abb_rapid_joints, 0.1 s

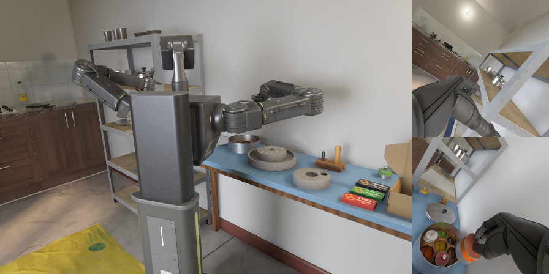R joints 101 57 -94 104 78 -41 23, 601 -177 255, 27 17 -95, 80 50 32, 5, tips 12 32 104, 20 47 105, 5 51 105, -8 36 47, -18 35 42. L joints 14 124 -3 141 -149 75 9, 474 383 423, 99 -4 -15, -5 -100 -6, 81, tips 13 10 103, 18 -89 104, 3 -89 105, -11 -90 102, -24 -88 86. Torso joints 672. Base. Camera -876 -491 556, 88 37 -28, 37 -93 -5
T_ROB_R: MoveAbsJ [101.4,57.4,-93.6,104.3,78.0,-41.1,23.1], vmax, fine, tool0;
T_ROB_R: g_MoveTo 5.0;
T_ROB_R: Set_thumb [11.5,31.5,103.7];
T_ROB_R: Set_index [19.8,47.1,104.7];
T_ROB_R: Set_middle [4.7,51.0,104.7];
T_ROB_R: Set_ring [-8.5,36.2,46.8];
T_ROB_R: Set_little [-18.4,35.5,42.3];
T_ROB_L: MoveAbsJ [13.6,124.3,-3.3,141.0,-148.7,74.6,9.4], vmax, fine, tool0;
T_ROB_L: g_MoveTo 80.6;
T_ROB_L: Set_thumb [12.6,10.3,103.3];
T_ROB_L: Set_index [17.8,-89.0,104.3];
T_ROB_L: Set_middle [3.3,-89.5,105.3];
T_ROB_L: Set_ring [-10.6,-90.1,102.1];
T_ROB_L: Set_little [-23.6,-87.9,85.7];
Set_torso [672.1];
Set_base [0.0,0.0,0.0];

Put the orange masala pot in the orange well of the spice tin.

T_ROB_R: MoveAbsJ [99.6,47.0,-94.1,97.5,80.8,-37.4,19.1], vmax, fine, tool0;
T_ROB_R: g_MoveTo 0.0;
T_ROB_R: Set_thumb [11.5,38.9,101.4];
T_ROB_R: Set_index [19.3,44.0,103.5];
T_ROB_R: Set_middle [5.4,45.6,102.4];
T_ROB_R: Set_ring [-8.7,35.6,46.5];
T_ROB_R: Set_little [-18.1,35.5,42.2];
T_ROB_L: MoveAbsJ [13.9,124.5,-3.1,140.8,-148.3,74.3,9.1], vmax, fine, tool0;
Set_torso [669.8];
Set_base [0.2,0.2,0.0];
